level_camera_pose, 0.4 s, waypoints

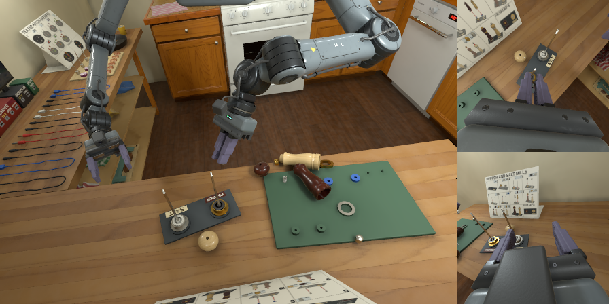R -382 499 451, 45 18 -87, -89 0 -46, 78. L -70 462 435, -45 80 -40, -67 0 75, 11. Base. Camera 686, -8 71 70, 99 11 0
R404625363545518413411500454078 L482615359455580460433500575011 B500500500

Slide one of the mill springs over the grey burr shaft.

L474617353455580460433500574000
